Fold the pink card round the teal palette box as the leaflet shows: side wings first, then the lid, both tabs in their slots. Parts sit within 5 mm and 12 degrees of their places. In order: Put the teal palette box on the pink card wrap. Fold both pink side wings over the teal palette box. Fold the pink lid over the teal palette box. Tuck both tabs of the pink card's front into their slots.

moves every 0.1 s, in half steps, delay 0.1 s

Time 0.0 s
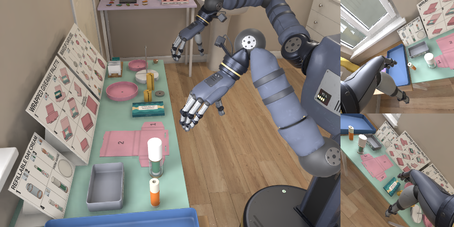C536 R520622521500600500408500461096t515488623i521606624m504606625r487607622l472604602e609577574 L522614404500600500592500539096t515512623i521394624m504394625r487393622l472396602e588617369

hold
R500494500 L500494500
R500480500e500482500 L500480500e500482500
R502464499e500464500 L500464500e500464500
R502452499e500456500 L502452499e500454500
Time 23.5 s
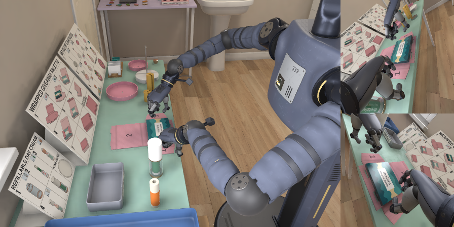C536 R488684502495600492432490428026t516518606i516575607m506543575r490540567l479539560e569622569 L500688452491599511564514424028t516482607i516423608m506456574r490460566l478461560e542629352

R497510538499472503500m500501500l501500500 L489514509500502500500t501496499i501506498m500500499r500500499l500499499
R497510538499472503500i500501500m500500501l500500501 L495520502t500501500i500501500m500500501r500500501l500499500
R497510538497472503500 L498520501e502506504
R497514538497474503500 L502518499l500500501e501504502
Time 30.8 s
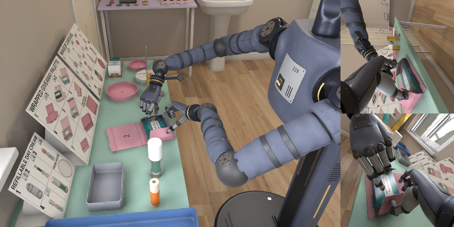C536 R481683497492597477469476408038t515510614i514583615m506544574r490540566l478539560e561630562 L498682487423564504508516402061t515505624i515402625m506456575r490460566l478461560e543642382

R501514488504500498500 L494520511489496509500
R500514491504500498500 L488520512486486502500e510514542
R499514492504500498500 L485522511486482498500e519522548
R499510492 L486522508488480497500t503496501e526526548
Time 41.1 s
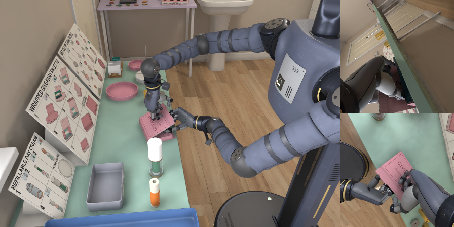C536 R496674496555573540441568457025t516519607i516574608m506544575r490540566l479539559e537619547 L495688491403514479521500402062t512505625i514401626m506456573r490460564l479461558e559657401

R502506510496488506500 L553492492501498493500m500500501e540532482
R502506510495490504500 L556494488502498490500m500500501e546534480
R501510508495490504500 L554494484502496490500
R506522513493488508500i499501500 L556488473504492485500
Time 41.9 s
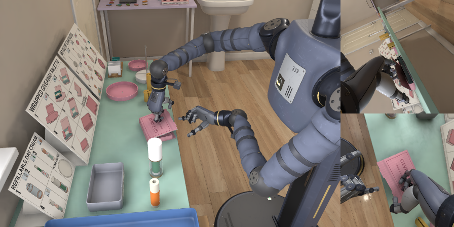C536 R497682500539583540443556440026t516519607i516576608m506544575r490540566l479539559e544621555 L516684481410536473528499404072t515512623i515394624m506456574r490460566l479461559e572667391

R502526505489498509500i500499500 L439496446508506468500e446468439
R502516504491500509500 L433514462507510471500e450466448
R503512503494500505500 L443526475506510473500
L466520489504506485500
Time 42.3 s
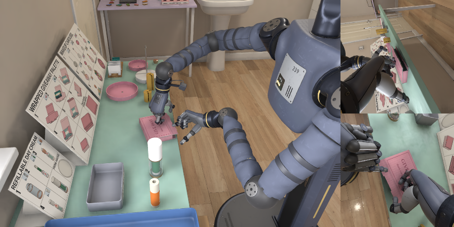C536 R497687501529590533441544433024t516519607i517573607m506544575r490540566l479539559e551621560 L505685469422559480523497403072t515512623i515394624m506456574r490460566l479461559e562660377

Ri499502501 L488506497502502495500
Ri499503501 Li501500500
hold
L498502501500500500500
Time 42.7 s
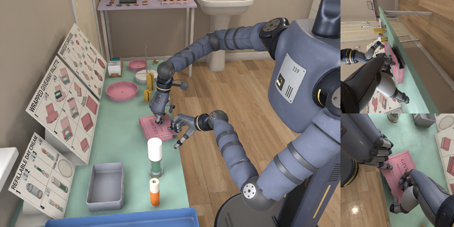C536 R497687501528591532440543432025t516519607i516573607m506544575r490540566l479539559e551621560 L503687468424563482521498402072t515512623i514394623m506456574r490460566l479461559e561660376

hold
R503502501501502497500t500496501i499507502 L498502501499502498500t500493502i501508502
R503468501498504501500t499491509i498519514 L492502501500510489500t500489503i500511503m500500499
R498436496494506505500t500486515i498529516 L487500499503518481500t500484503i501517504m500500497r500500498l500500498
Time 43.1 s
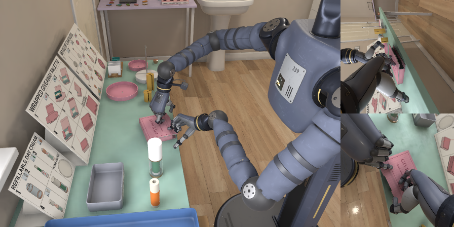C536 R498684502528591531439542433033t516515610i515583614m506544575r490540566l479539559e552620561 L502687469426565485518498402064t515506624i513398624m506456574r490460566l479461559e560659375

R475442474493506508500t501482514i500519511 L485500496503526477500t500481502i502521503r500500497l501500497
R453472449494502505500t501487508i501504504 L484500494502530475500m500500497r500500497
R437494432t501492503 L483502492500528476500t500510498i502494499m500500502r500500502l500500502
R431506428t499497501i500497501e434516431 L483504492498522477500t500515498i502487498m500500503r500500502l500500502
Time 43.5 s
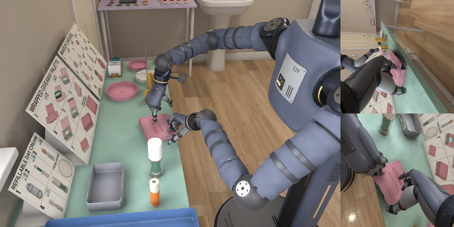C536 R491676494525593526436536432060t516497624i515601625m506544575r490540566l479539559e549620559 L500686469434575500500499400040t515490626i513413627m506456571r490460563l479461557e553652370

R437516436 L489504494497512484500i503485497
R448524451i500499500 L497504499i504491498r500500501l500500501
R471540474 L503504501499502498500
R490548493
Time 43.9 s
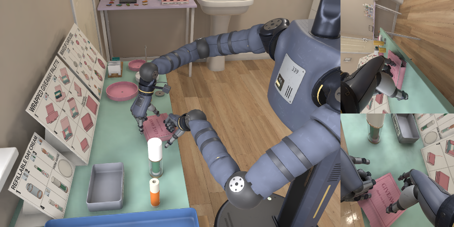C536 R478682481526593526436537432061t515495625i515598626m506544575r490540566l479539559e535624542 L498686468441581504492499400063t515505624i515398624m506456574r490460566l479461559e547645367

R500534500 Li503499500
Li503500501
Li503501501
Li503502501
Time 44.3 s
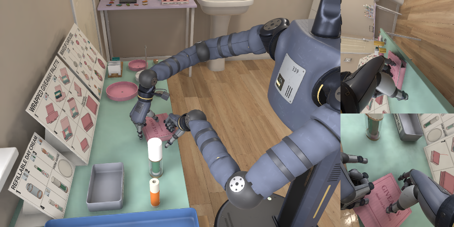C536 R477686481525593526436536432061t515495625i515598626m506544575r490540566l479539559e536626542 L498686468441581505492500400063t515505624i515398625m506456574r490460566l479461560e547645367

hold
Li502503501
R503502503 L508500503497500497500i502504501
R511504506 L520494506496500491500i502504501
R516504506 L529494511496500486500i502504501
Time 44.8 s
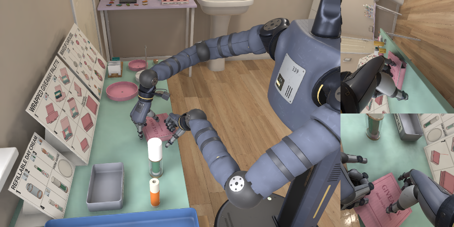C536 R478687482525593526436536432061t515495625i515598626m506544575r490540566l479539559e536626542 L500686469443582504492499400062t515505624i515400625m506456574r490460566l479461560e547645367

R515502504 L530500513498500486500i502503500
R511500504 L522508510498500490500i501502500
R505500502 L512518503
R504500500 L502524499i501500500
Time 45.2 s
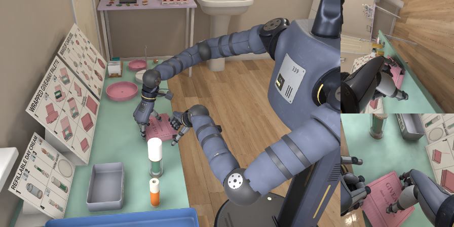C536 R481687483525593526436536432061t515495625i515599625m506544575r490540566l479539559e538626545 L505686471450586503492499400060t515505624i516404625m506456574r490460566l479461560e546645369

R507500501 L497526497498502501500i502499500
R509500505 L489522494498500505500i502498500
R511502506 L481516491497500508500
R513502505i502496501 L476512491496498506500i502499501
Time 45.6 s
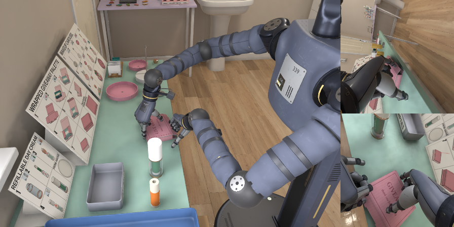C536 R482687483525593526436536432063t515495625i513603624m506544575r490540566l479539559e539626546 L505688471448585505491501400061t515505624i515402625m506456574r490460566l479461560e548646369

R513502505i503493502 L474508492496498506500i501501501
R508504503i504489503 L486510493495498509500i500505502
R497504499i504486504 L504518498495496509500i499509502
R492504497499498498500i504484504 L512524501496496511500i498511503
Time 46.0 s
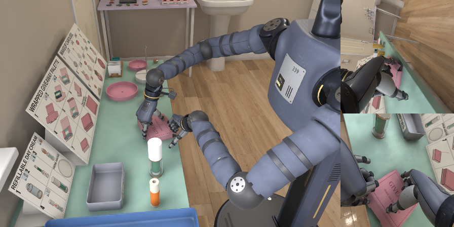C536 R483687483524594526435535433065t515495625i513607623m506544575r490540566l479539559e540626547 L503688470444582507490501401065t515505624i517395624m506456574r490460566l479461560e548646368

R495502498498498501500i504484504 L509526500496496511500i500511503
R501504502496498502500i503485503 L501524497494496511500i503510503
R509504505496500502500 L490520493495496513500i505510503
R515504509498500501500i502487503 L482516488495498518500i506510503
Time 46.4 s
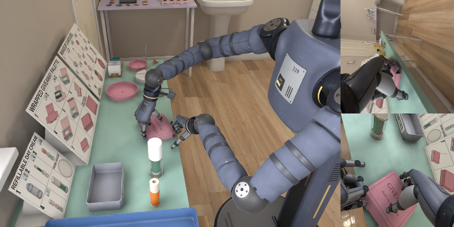C536 R482687483523594524435533432062t515495625i515600625m506544575r490540566l479539559e540627546 L505690471437577507491502400062t515505624i511399624m506456574r490460566l479461560e552650368

R517506510498498501500i502486503 L476510485493496518500i506510503
R518506507498498501500i503483503 L474508485494496516500i505511502
R518506507497498499500i503480504 L471508484495496513500i503513502
R518508507i504478505 L474508485493494510500i500515503
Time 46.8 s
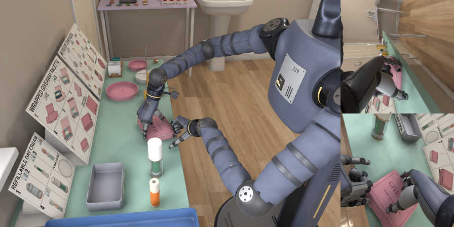C536 R484687484520596522433529431065t515495625i513606623m506544575r490540566l479539559e542627549 L503689471429569509489502401064t515505624i518396624m506456574r490460566l479461560e555652366

Ri505475505 L476510486i500517503
Ri505472506 Li499519504
Ri506470506 Li498521504
Ri506468505 Li497521504
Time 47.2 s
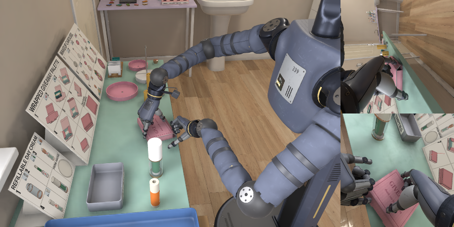C536 R484687484520596521433528431065t515495625i513608622m506544575r490540566l479539559e543627550 L502689470427568510488502401064t515505624i521395624m506456574r490460566l479461560e555652366

Ri506466505 Li496523504
Ri506465505 Li496523503
Ri506465504 Li495525503
Ri505465503 Li495525503
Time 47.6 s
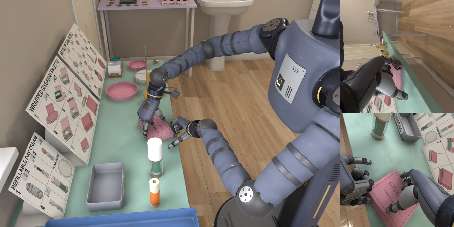C536 R484687484519596520433528431063t515495625i514603624m506544575r490540566l479539559e543627550 L502690471428568510488501401064t515505624i520397624m506456574r490460566l479461560e555653366

Ri505465503 Li495526503
Ri505465503
Ri505465503 L476506485495490504500i495527503
R508508503 L471506484i495528502
R495508498504496494500 L463506481494490501500i495528502
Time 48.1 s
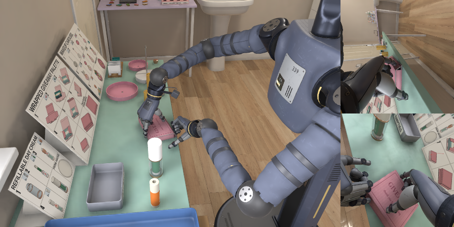C536 R484687484519596520433528432062t515495625i515601624m506544575r490540566l479539559e543627550 L503690471427568510488501401063t515505624i518398625m506456574r490460566l479461560e555653366

R489508496 L466510482494490496500i495529502
R494508496504496494500 L478514486495490489500i496528502
R499508498504496494500 L489516490493490485500
R502506499504496494500 L492520493492490486500
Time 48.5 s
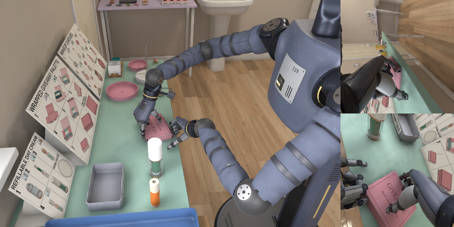C536 R480687483520596521433529432059t515495625i516595626m506544575r490540566l479539559e540627547 L502690471431572510488501401060t515505624i513403625m506456574r490460566l479461560e553651366

Ri503475500 L493522490492492488500i501522501
Ri503478500 L490524487493492490500i502520501
R508504503i502480500 L490524487492492493500i502518501
Ri502482500 L487524486i503517501
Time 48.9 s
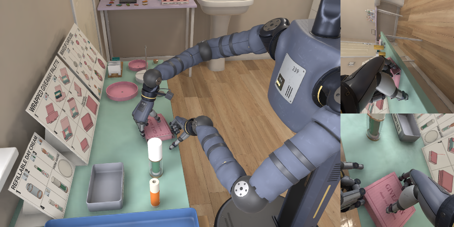C536 R479687482521595523434531432057t515495625i517590627m506544575r490540566l479539559e539627545 L503691472438578509489502401058t515505624i511408626m506456574r490460566l479461560e551650368

Ri502484500 Li503516501
Ri502485500 Li503514501
Ri502487501 Li504513502
R503506501i502488501 L490522487i504513502
R498506501i502489501 L495522489i505512502
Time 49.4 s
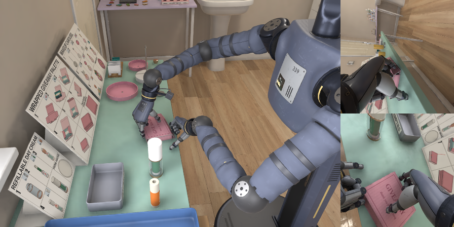C536 R479687482521595523434531432058t515495625i516592627m506544575r490540566l479539559e539627545 L503691471438578509490503401059t515505624i511407626m506456574r490460566l479461560e551650368

R497504499i501490501 L496522491i505512502
Ri501492501 L494518492i505511502
Ri500494501 Li504510501
Ri500496501 Lt502499500i504509501
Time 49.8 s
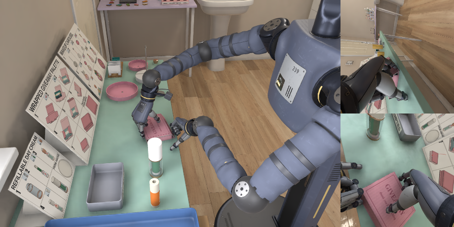C536 R479687482522595523434532432057t515495625i517591627m506544575r490540566l479539559e539627545 L504692471438578507490501400059t514505624i514406626m506456574r490460566l479461560e552650368

Ri500497500 Li504508501
Ri500498500 L491512491t502499500i503507501e494492501
R503502501i500499500 L489504490494498501500i503507502
R506502504i500499500 L486502489494498507500i503506502
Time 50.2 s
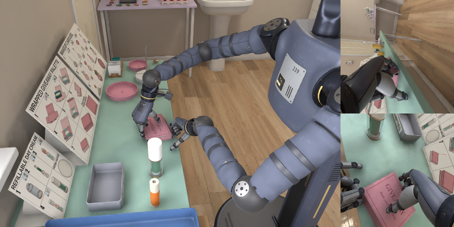C536 R479687482522595523435532431058t515495625i516592627m506544575r490540566l479539559e539627545 L504692471438578507491501400059t514505624i515405626m506456574r490460566l479461560e551650368

R511500504i501500500 L482500488497498512500
R515500504i501499500 L479500487498496514500t499500500i501506501
R516502506498500501500 L476500486497496517500i500506501
R516504506 L475500487497496519500
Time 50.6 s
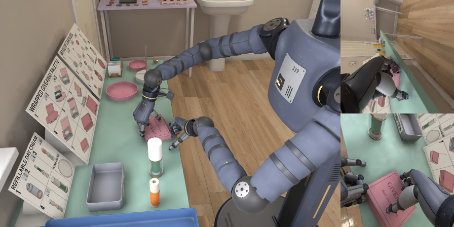C536 R481687483522595523434531431063t515495625i514602624m506544575r490540566l479539559e540627547 L502691470432573507490500400060t515504624i520402626m506456574r490460566l479461560e553650367

R516506506498498501500i503490503 L473500488498496516500i497508501
R515506504i504487504 L475500489
Ri504483505 Li494511501
Ri505481505 Li493512501
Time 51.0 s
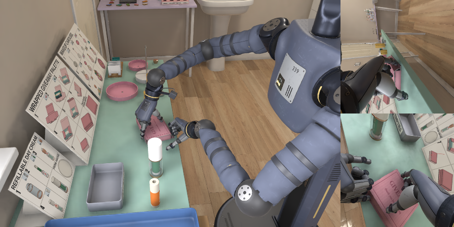C536 R482687483520596521433529431065t515495625i513608622m506544575r490540566l479539559e542627548 L500691469427568507490500401062t515504624i522399625m506456574r490460566l479461560e554651366

Ri504480505 Li493512501
Ri505479505 L486498493i493513502
Ri504478505
Ri504478504 Li494514502
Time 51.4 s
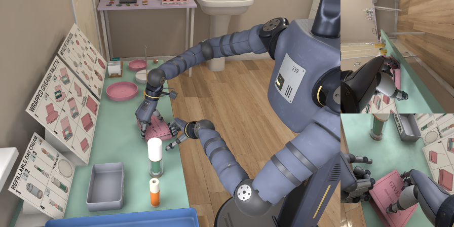C536 R482687483520596521433529431064t515495625i514604623m506544575r490540566l479539559e542627548 L500691469427568507490499401062t515504624i519399625m506456574r490460566l479461560e554651366

Ri504477504 Li493515502
R511508504496498502500i505477504 L483500492i493516502
R509510505490498507500i505477504 L485502491498494501500i493517502
R509512505489496509500i505476504 L486504493499494498500i493517502
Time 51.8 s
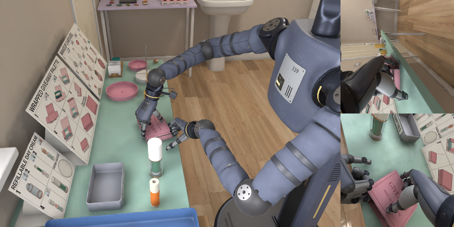C536 R482687483517597519432525431063t515495625i515602624m506544575r490540566l479539559e544627550 L500691469427568508489499401062t515504624i516399625m506456574r490460566l479461560e553651366

R509512505489496509500t500499499i504479503 L486502493499492494500i494517502
R509512505t499504501i501489502m500500499r500500499
R509514505498498501500t499511502i500489502m500500497r500500497l500500498 Li496517502
Rt499512502i500488502
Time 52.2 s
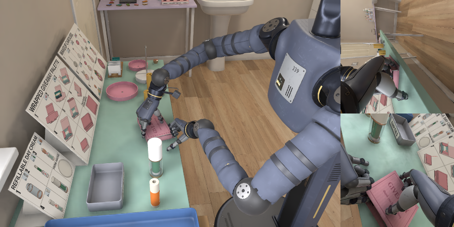C536 R481688483511599512431517429064t516492624i515599625m506544574r490540566l479539559e546628552 L501692469430571507489499401061t515504624i514401625m506456574r490460566l479461560e553650367

R511512504i501488502m500500497r500500497l501500497 Li497516502
R511512504497496499500m500500497r500500497
Rt500508502i503488503m500500497r500500497l501501498 Li498515501
R506514504t500506501i503489503m500500497r500500497l500500498
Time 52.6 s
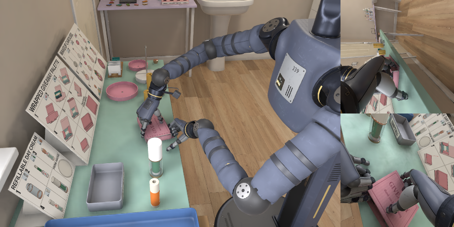C536 R481688483512598513432517429062t515496625i512602624m506544570r490540562l479539556e546628552 L500692469430571507490499401060t515504624i513402626m506456574r490460566l479461560e553650367

Rt500505501i503489503m500500497r500500497l500500498
Rt500508501i503486503m500500497l500500498 Li498515502
R505512502498498501500t500510501i503485503m500500497r500501498l500501498e502496505 L488498492499496498500
R500512500t500509501m500500497 L491498495498496496500
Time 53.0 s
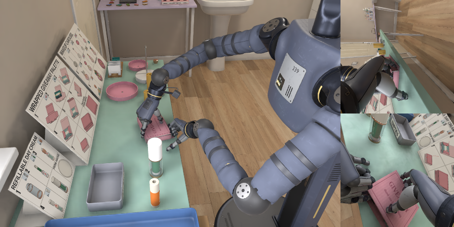C536 R481688483512598513432518429062t516495625i512602624m506544566r490540559l479540553e546628552 L500692469430571506490499401060t515504624i514402625m506456574r490460566l479461560e553650367

R497512499498498501500t499507502i503488503m500501498r500501498l500501499 L494498496499496494500i499514501
R496510500t499506501i502491502r500501499l500501499 L496498495499496492500
R496510500m500500501r499502500l500501500 L498496496499496492500i500511501
R493508499t498510502i501490502r499501501l500500501 L499496498i500508501
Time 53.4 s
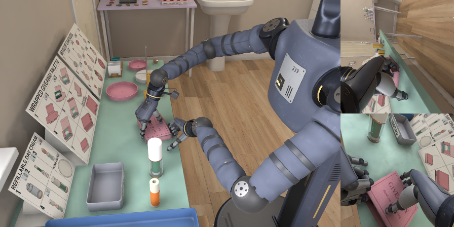C536 R480688483513598513432519429064t517493625i514599625m506545563r490541557l478541552e544627551 L501692470434575506490499400058t515504624i513407626m506456574r490460566l479461560e551649367

R490508498495498504500t498512502i502489502r500501500 L507492501498496495500i500505501
R488508499494498505500t497511502i501493501m500500499l500500499 L516488506499498492500i500502500
R491506500t498511502i501494501r500501499 L516488506i501496500
Rt497512502r500500499 Li501491499
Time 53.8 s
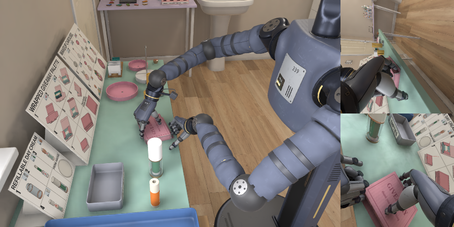C536 R479689482512599512432517429063t518491624i515593626m506544564r490543558l478541552e544628550 L503690470438578504492498400055t515504624i513413627m506456574r490460566l479461560e550648368

Rt497511502i501498501 Li501491499
R496506500497500503500t497510502m500500501l501500501 Li501494499
Rt497511502i500498500m500500502r500500501
Rt497515502i500494500m500500501
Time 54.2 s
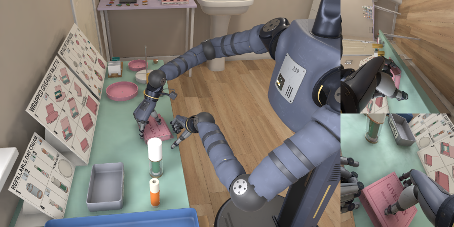C536 R478689482512599512432516429063t518490624i515593627m506544564r490543557l478541551e544628550 L504690470438579504492499400060t515504624i515403626m506456574r490460566l479461560e550648368

Rt497518503i500491501m500500499r499500500
Rt497516503i500494501r500500499l500500499 L498502501
Rt497513502i500497500m500501499 L496502502
Rt497512502 L496502502
Rt498513502i501496500
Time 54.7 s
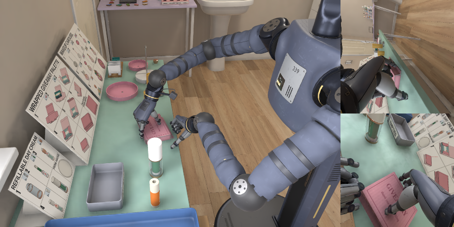C536 R478689482512599511432516429062t518491624i515591627m506545563r490543557l478541551e544628550 L504690470438579504492499400060t515504624i515402626m506456574r490460566l479461560e550648368

Rt497511502i500499500
Rt497510502m500499501r500500501l500500501
R496500502497498503500t497508502i500501500m500499503r500499502l501499502 L503496501499498498500
R495486504495498504500t497507501i500502500m500499504r500499503l501499503 L514484507499494492500
R493462510494498505500m500499504r500499503l501499503 L529466511501490487500
R493430514i500503500m500500504r500499503l500499503 L543446503501484482500
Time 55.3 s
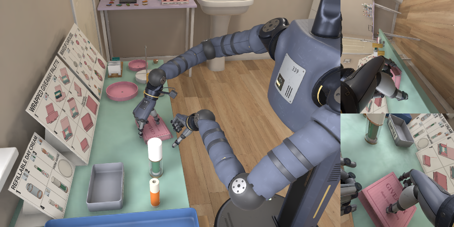C536 R477687482510599510432514428057t515497625i515594626m506544567r490542559l479540554e544627551 L506688471441581502495498400060t515504624i515402626m506456574r490460566l479461560e550648369

R494408520499500503500t500498499i501504499m500500506 L553430492499478478500
R500402530m500500505r500500502l500500502 L555420482500474476500
R505418535t500498500r500500502l500500502 L547424479502476479500
R504454524i500501500 L527456488500486489500
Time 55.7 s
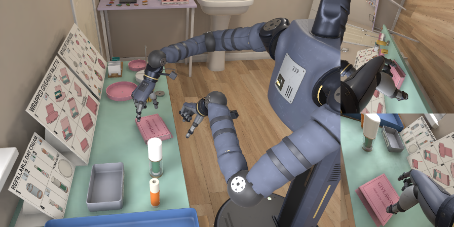C536 R477667488508599509432512428059t515496624i515597625m506544573r490541562l479539557e546621556 L518672469455589494511499401060t515504624i515402626m506456574r490460566l479461560e549648371

Rm500500501r500500502l500500502 L507488497498496496500
Rr500500502
hold
Rr500499501
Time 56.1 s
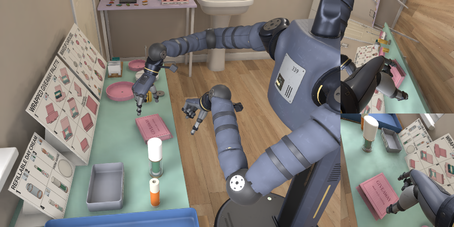C536 R477664490509599509432512428060t515495624i515598625m506543574r490541565l478539559e547618558 L520669468458591492514498401060t515504624i515402626m506456574r490460566l479461560e549648372

hold
hold
R502498499 L503498501
R504498498 L504498500
hold
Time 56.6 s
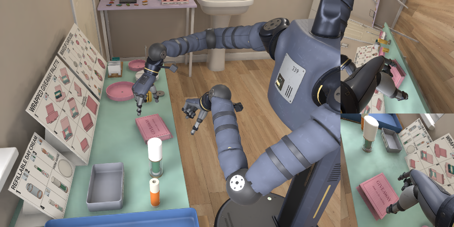C536 R477664490509599509432512428060t515495624i515598625m506544574r490540566l478539559e547618558 L520669468458591492514498401060t515504624i515402626m506456574r490460566l479461560e548648372

L502500499
hold
hold
hold
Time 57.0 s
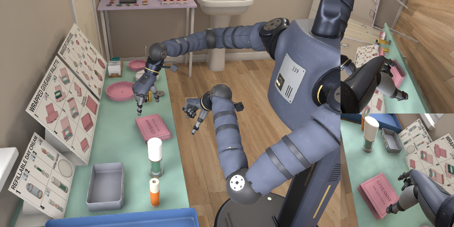C536 R478664490509599509432512428060t515495624i515598625m506544574r490540566l478539559e547618558 L521669468458591492514498401060t515504624i515402626m506456574r490460566l479461560e548648372

hold
R502500499 L502498499
hold
hold
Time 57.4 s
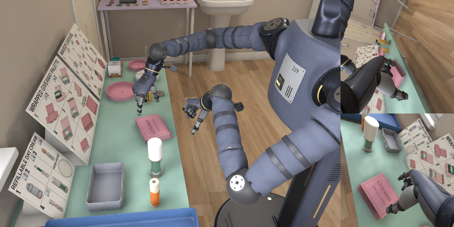C536 R478664490509599509432512428060t515495624i515598625m506544574r490540566l478539559e547618558 L521669468458591492514498401060t515504624i515402626m506456574r490460566l479461560e549648372

hold
